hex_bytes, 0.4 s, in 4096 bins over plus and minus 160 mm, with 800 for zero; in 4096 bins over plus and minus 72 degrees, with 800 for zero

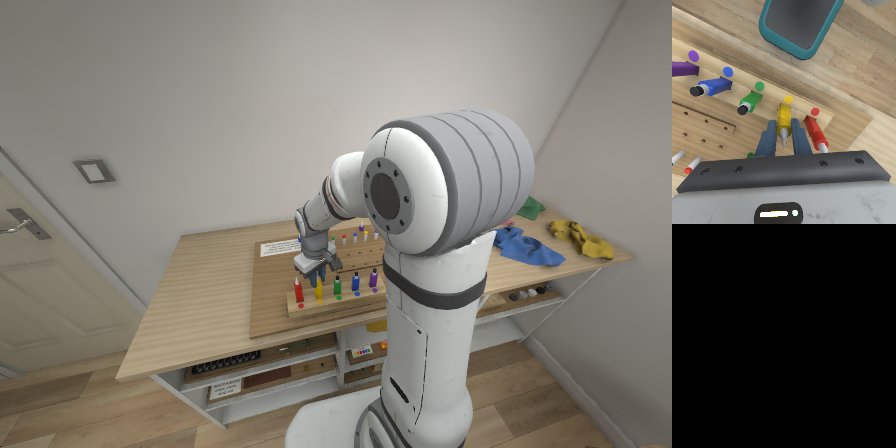R -54 538 420, 0 100 1, -72 1 -69, 20. Base. Camera 679, 0 62 79, 100 0 0

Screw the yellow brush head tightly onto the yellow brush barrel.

7FD7FE8097FC7FC490AF3800800800
